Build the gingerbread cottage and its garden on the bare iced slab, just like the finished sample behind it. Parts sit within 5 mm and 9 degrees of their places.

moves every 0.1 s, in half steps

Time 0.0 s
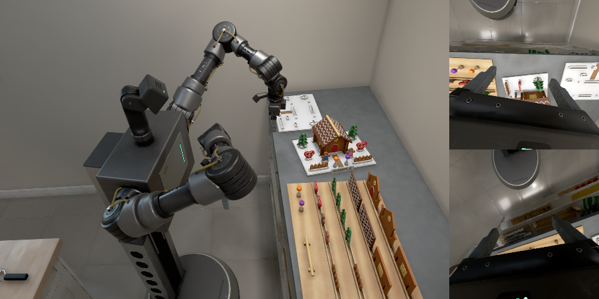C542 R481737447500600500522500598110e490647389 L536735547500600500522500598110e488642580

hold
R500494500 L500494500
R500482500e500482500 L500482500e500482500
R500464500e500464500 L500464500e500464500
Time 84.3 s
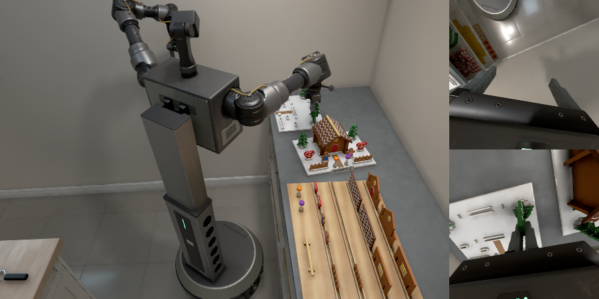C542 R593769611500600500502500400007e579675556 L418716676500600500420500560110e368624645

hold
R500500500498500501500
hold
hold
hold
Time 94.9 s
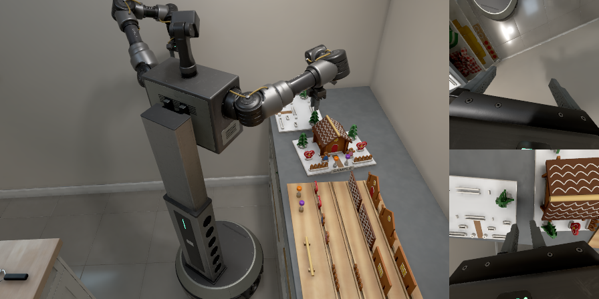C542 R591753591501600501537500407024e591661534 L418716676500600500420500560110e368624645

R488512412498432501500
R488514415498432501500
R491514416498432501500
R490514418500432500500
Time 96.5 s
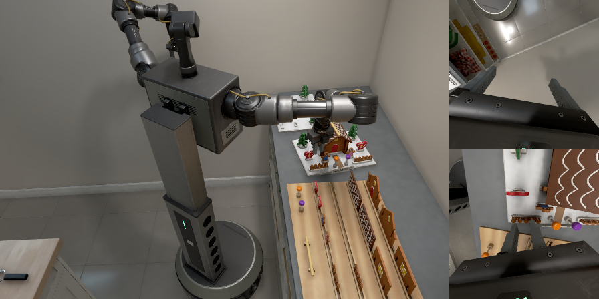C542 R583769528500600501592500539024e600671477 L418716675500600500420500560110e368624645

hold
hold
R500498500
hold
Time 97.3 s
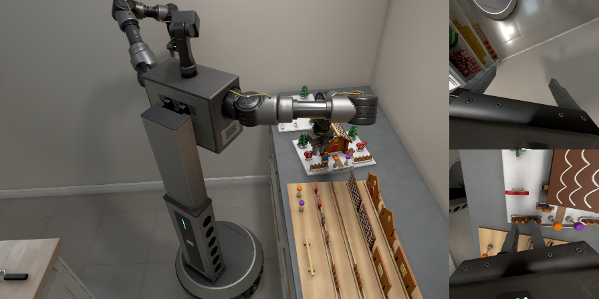C542 R583770527500600500593500537024e599672476 L420716676500600500420500560110e369624646

R501500497 L502498499 B500500458
L505498497 B500500446
R503502493 L508498497 B500500435
B500500429
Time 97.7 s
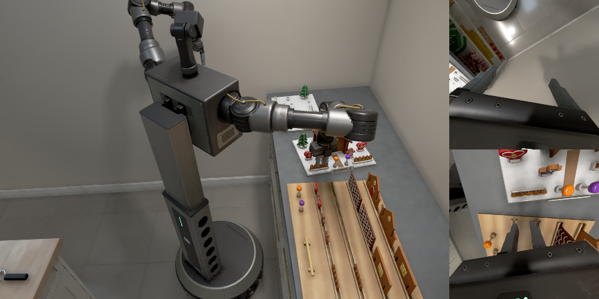C542 R582770506500600500597500523024e591672453 L444716678500600500430500572110e390624656

B500500428
B500500433
B500500439
B500500450
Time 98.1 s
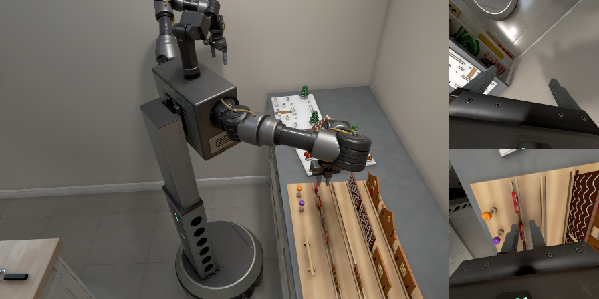C542 R577770478500600501600500503024e574672424 L476716674500600500446500584110e418624664

B500500464
R499500503 L497500502 B500500479
hold
R500498504 L495500503
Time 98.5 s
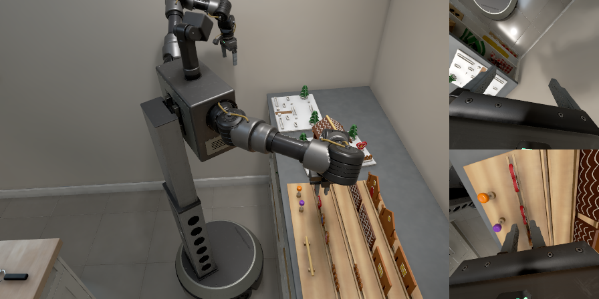C542 R574770468500600501600500496024e567672415 L487716671500600500452500588110e429624665

hold
hold
hold
L501500497
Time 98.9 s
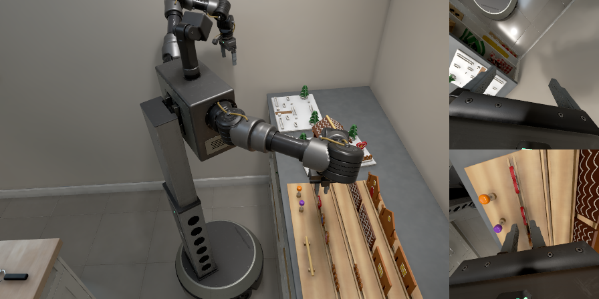C542 R574770469500600500600500496024e568672416 L486716672500600500452500588110e428624665

hold
R498500501
hold
hold
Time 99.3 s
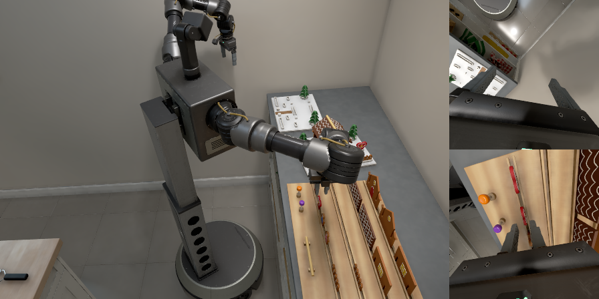C542 R574770469500600501600500496024e568672416 L486716672500600500452500588110e428624665

hold
R500512500
R500524500
R499530498
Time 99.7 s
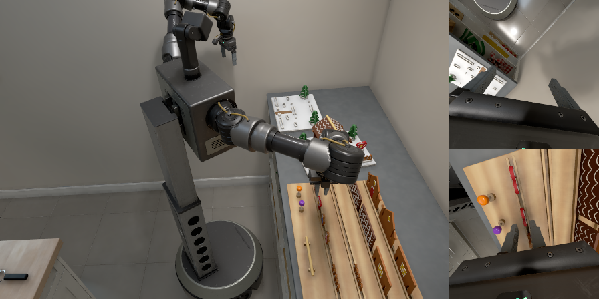C542 R574772469500600501600500496024e568673416 L486716672500600500452500588110e428624665

R500528500
R500518500
hold
hold
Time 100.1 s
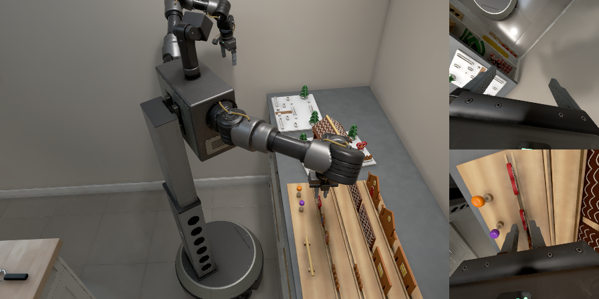C542 R574776469500600500600500496024e569675417 L486716672500600500452500588110e428624665

hold
hold
R498512501497500499500
R498526501
R498542501
